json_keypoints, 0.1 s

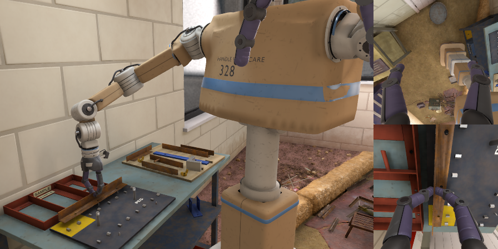R 375 -451 898, 0 0 -100, -38 92 0, 0, tips 0 -10 144, 0 3 145. L 425 329 1388, 0 0 -100, 0 -100 0, 126, tips 0 75 146, 0 -74 147. Base. Camera 703 485 1391, -61 -75 -25, -77 64 -1
{"right": {"points": [375.1, -451.2, 1017.7, 379.3, -460.6, 897.7, 371.6, -442.1, 897.6], "thumb": [0.0, -9.6, 144.5], "index": [0.0, 3.0, 145.1]}, "left": {"points": [425.1, 328.7, 1507.7, 425.2, 255.9, 1387.5, 425.2, 402.0, 1387.9], "thumb": [0.0, 74.6, 146.0], "index": [0.0, -74.1, 146.5]}, "base": [0.0, 0.0, 0.000]}

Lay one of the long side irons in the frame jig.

{"right": {"points": [375.3, -452.2, 1015.6, 378.9, -459.1, 895.5, 371.1, -440.7, 895.8], "thumb": [0.0, 17.1, 128.0], "index": [0.0, -36.9, 112.1]}, "left": {"points": [425.0, 328.7, 1507.9, 425.0, 255.9, 1387.7, 425.0, 402.0, 1388.0]}, "base": [0.1, 0.1, 0.000]}
